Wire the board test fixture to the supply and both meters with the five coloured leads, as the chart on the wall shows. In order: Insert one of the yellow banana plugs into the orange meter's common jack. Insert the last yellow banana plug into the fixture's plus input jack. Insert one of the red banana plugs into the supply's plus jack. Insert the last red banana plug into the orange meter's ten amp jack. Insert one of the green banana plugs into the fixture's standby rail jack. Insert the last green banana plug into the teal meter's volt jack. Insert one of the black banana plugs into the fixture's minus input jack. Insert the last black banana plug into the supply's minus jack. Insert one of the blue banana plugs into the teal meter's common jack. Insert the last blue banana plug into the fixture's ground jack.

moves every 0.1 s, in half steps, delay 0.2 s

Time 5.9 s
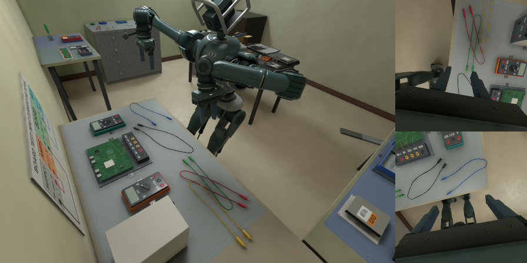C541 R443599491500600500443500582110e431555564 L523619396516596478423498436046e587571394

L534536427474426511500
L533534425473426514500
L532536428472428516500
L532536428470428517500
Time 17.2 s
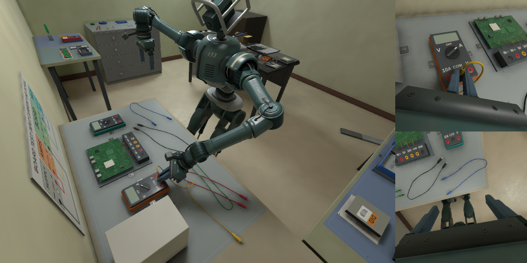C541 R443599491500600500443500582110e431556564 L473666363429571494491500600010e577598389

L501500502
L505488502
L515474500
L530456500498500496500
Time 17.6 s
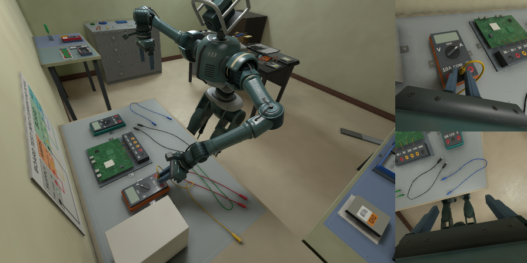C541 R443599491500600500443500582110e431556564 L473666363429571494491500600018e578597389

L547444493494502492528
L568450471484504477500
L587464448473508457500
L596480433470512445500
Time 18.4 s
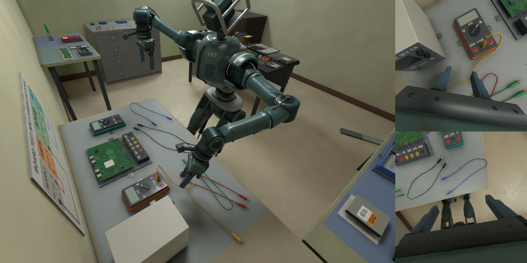C541 R443599491500600500443500582110e431556564 L500652349461590479505525597046e588591391

L603514424484518431500e459490489
L603518424487518429500e447494488
L601524425493516427500
L599528426497516427500
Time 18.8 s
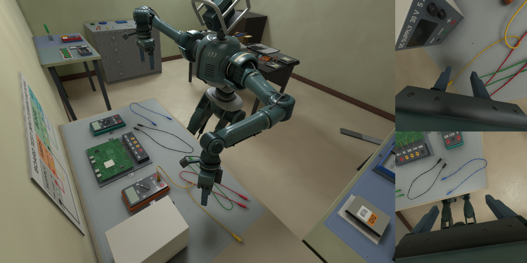C541 R443599491500600500443500582110e431555564 L522653332505594466532530590046e582588390

L593536432500514433500
L571548448502510447500
L544556466502506464500
L521550483501504482500
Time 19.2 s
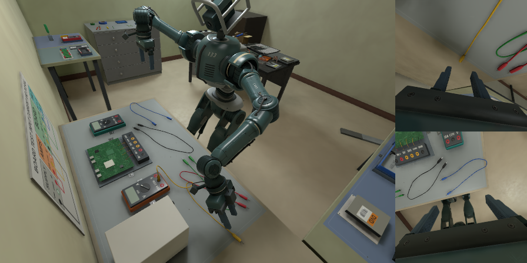C541 R443599491500600500443500582110e431556564 L545661314550577461554507584046e564594388

L507536495500502494500
L500520500
L498510501
hold
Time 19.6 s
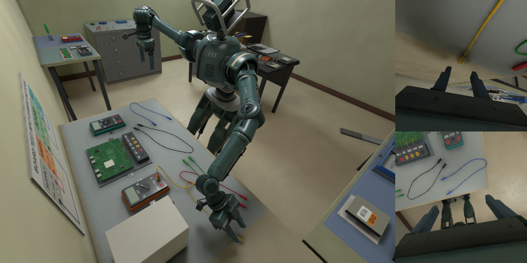C541 R443599491500600500443500582110e431556564 L550669311558571460556500583046e558599388

hold
hold
L497510493500514500475
L493518490499526498500
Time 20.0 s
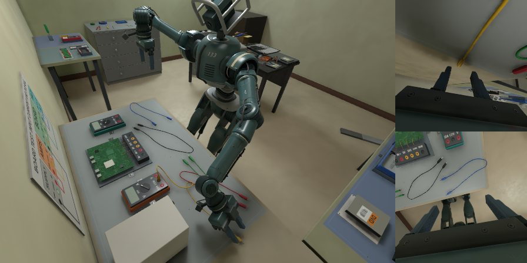C541 R443599491500600500443500582110e431556564 L550671311558571460557500582046e557600389

L498522494499520498500
L497522499
L500518500
L497510499
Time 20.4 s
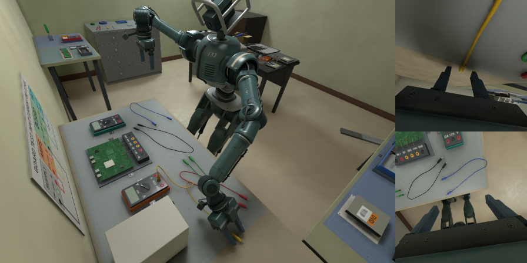C541 R443599491500600500443500582110e431556564 L549675310553570453567500574046e560600388

L497506499
L497506497499502503472
L496506495
hold
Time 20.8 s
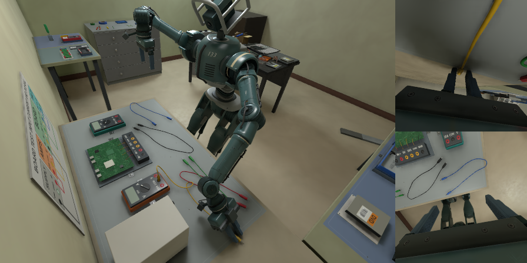C541 R443599491500600500443500582110e431556564 L549676311554570453566499575013e560601389

hold
hold
hold
L496494495
L495476498501504502500
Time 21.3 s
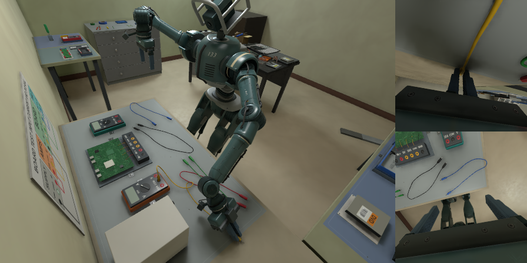C541 R443599491500600500443500582110e431556564 L549676311553570453566499575010e560601388

L492446508505508496500
L480422519509518492500
Re499500498 L457424538519538483500e534446499
L440436554528554475500
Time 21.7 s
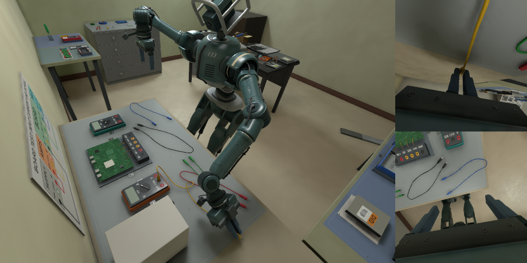C541 R443599491500600500443500582110e431556564 L546665312551571451572495569010e565595388

L432450561532562469500
L430458565532564469500
L430466565530564468500
L429470563527564467500e494490500
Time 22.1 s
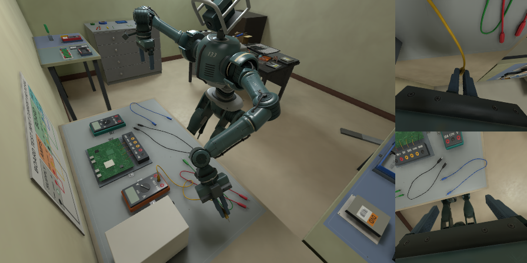C541 R443599491500600500443500582110e431556564 L534655323544572447589470534010e569587388

L427474563527566467500e485490500
L427476563526566465500
L427476563522566465500
L428480565520566465500
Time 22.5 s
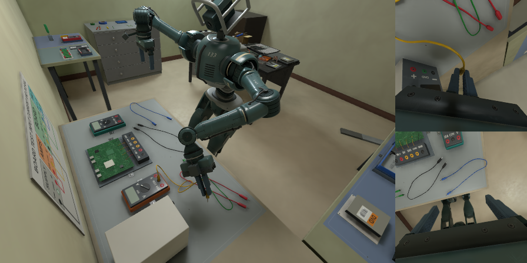C541 R443599491500600500443500582110e431556564 L518648337535574442582446480010e568584388

L430482565519566464500
L429484563517566463500
L427488563514566461500
L428490565514566461500e444474511
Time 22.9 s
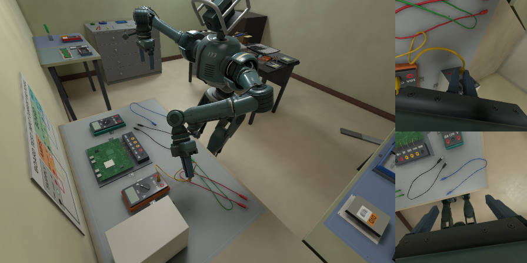C541 R443599491500600500443500582110e431556564 L503643352525575438544434438010e561580389

L428492565511566460500
L427494563510566461500
L427498563507566460500
L428498565506566458500
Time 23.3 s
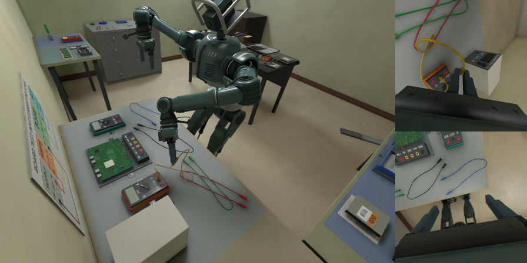C541 R443599491500600500443500582110e431555564 L487641366515574435488436424010e550575391

L430500565504566457500
L429504563502566458500
L427508563500564459500
L428510565497564458500e433488541
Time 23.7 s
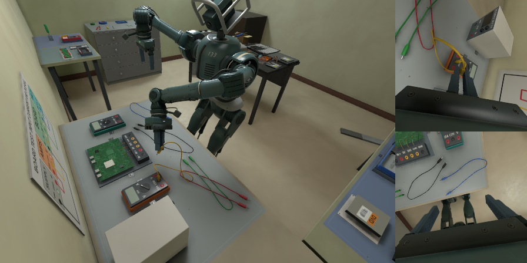C541 R443599491500600500443500582110e431556564 L471641380505573432434451442010e536572396

L429514567497564456500
L428518565495564457500
L435534558494558461500
L445546549493550468500
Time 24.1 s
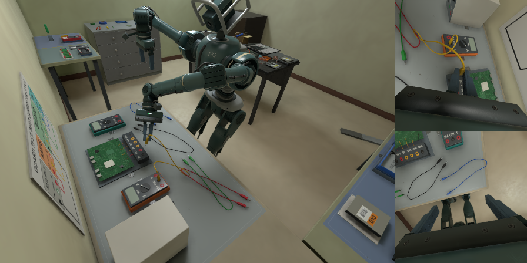C541 R443599491500600500443500582110e431556564 L453644397494572430402482490010e517571407

L464550533495534478500
L481548517498516490500
L493538505500506496500
L498524501
